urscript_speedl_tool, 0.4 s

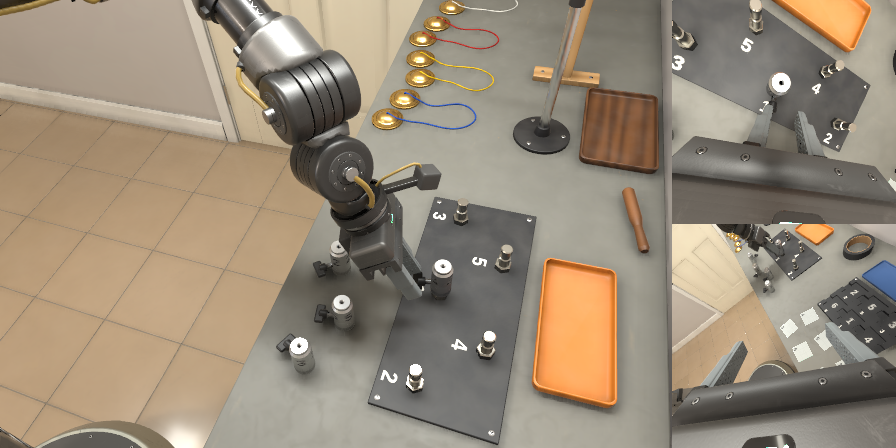R -250 399 -33, 38 64 67, 76 19 -62, 110. L 47 593 395, 43 89 -15, -8 -13 -99, 32. Camera 658, -7 77 64, 100 9 0

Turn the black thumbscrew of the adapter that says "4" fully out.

speedl(in_tool([0.000, 0.000, 0.000, 0.00, 0.00, 0.00]), a=5) # right
rq_move(0) # right
speedl(in_tool([-0.024, -0.014, 0.044, 0.49, 0.00, 0.25]), a=5) # left
rq_move(181) # left
